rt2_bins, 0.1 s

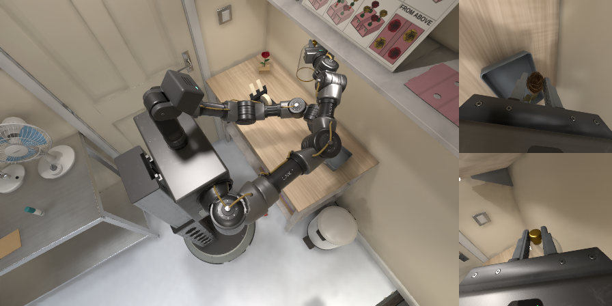R 761 169 444, 52 84 -17, 85 -53 0, 23. L 713 -79 118, 49 -11 -86, 79 -36 50, 31. Base. Camera 51 -429 1139, 16 44 -88, 85 -52 -10

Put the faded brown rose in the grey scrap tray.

0 128 128 128 128 128 128 253 126 126 122 126 130 129 187 128 128 128
